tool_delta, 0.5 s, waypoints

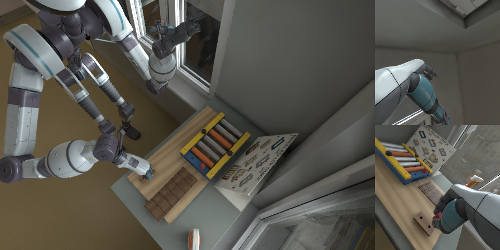R -187 1028 320, 0 100 0, 91 0 -41, 10, tips 22 42 153, 30 73 154, 6 73 154. L -44 488 659, -27 -73 -63, -95 30 5, 119, tips 21 14 152, 30 -130 154, 6 -130 154. Base. Camera 1937, 2 87 49, 100 -2 0

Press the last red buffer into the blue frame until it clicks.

R635634484500499471490t502516495i500489496m500494498 L499499499500500500500t500500500i500500500m500500500 B500500500
